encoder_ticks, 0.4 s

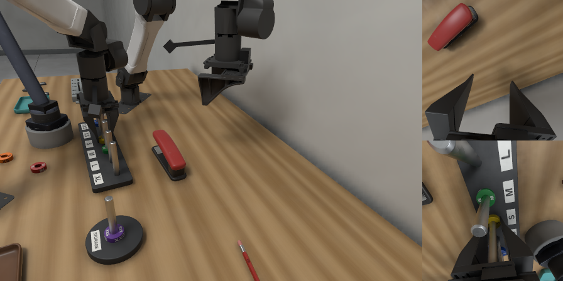R joints 80 20 103 56 88 -52, 146 15 27, -2 3 -100, -74 -67 0, 29. L joints 29 32 58 88 94 27, 386 113 142, 7 5 -100, 4 100 5, 75. Camera 528 -489 372, -18 85 -50, 97 25 6
2958,2270,3220,2689,3053,1456,29,2376,2414,2704,3048,3122,2350,75

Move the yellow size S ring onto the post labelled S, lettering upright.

2958,2270,3221,2687,3053,1456,44,2376,2414,2704,3048,3122,2350,75
